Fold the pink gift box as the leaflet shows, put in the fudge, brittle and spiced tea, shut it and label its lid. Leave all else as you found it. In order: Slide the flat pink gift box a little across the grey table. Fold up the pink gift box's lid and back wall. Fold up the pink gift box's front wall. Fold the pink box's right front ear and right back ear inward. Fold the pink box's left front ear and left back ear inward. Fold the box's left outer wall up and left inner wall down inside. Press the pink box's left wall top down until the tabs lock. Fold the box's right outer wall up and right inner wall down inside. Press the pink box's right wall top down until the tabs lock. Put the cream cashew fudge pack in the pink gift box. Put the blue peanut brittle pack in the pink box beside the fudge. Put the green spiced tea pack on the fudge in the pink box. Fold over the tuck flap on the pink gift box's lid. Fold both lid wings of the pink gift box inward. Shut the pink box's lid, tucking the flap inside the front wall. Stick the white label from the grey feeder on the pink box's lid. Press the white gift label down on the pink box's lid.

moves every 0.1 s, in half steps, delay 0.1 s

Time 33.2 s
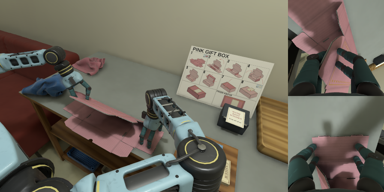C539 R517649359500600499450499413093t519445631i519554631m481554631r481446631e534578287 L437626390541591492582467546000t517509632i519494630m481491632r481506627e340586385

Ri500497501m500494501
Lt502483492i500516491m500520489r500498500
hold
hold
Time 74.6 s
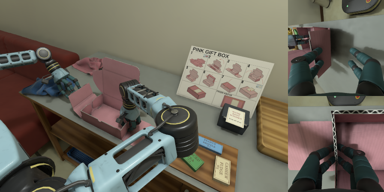C539 R492648371499600500412499547000t517495631i519507631m481507630r481493630e524572305 L420630408560573468435568535065t519541631i519459631m481459631r481541631e327587378

L583494455485500471500
L584502454
L580510456502500501500
L572516462508500515500t500499500i500500499m500501500r500499500
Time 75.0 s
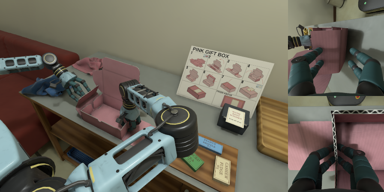C539 R492648371499600500412500547000t517495631i519507631m481507630r481493630e524572305 L435629400570561463446579529065t519541631i519460631m481459631r481541631e332590381

L557516470515500529500t500494500i500508500m500509500r500491500
L539514479521500537500t500487499i500519498m500519498r500481498e553472527
L529512485523500544500t500480497i500530494m500530494r500471494e559464527
L522514487523498544500t500501500i500499500m500499500r500502500e563462525
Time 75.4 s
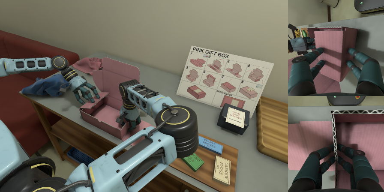C539 R492648371499600500412500547000t517495631i519507631m481507630r481493630e524572305 L444633395557576469433565536047t519532630i519469631m481469630r481531631e342586386

Rt502514493i500481490 L518516492520498538500t500507501i500490501m500489501r500508501
L514520493518500531500t500506502r500507502
L508524497513500525500t500502501i500490501m500490501r500504501
L501524498510500519500t500496500i500497501m500497501
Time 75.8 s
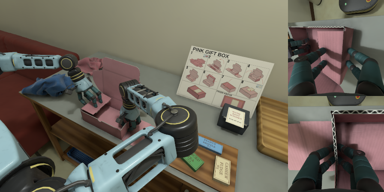C539 R492648371499600500412499547000t517495631i519508631m481507630r481493630e524572305 L446636394538590480421543543054t519535631i519466631m481465631r481535631e351582389

L497522500508500515500t500499500i500501501m500501501r500499500
L496522502507500514500t500494499i500511499m500511499r500490499
L496520502505500512500
L493520502505500510500t500494499i500511498m500511498r500490498
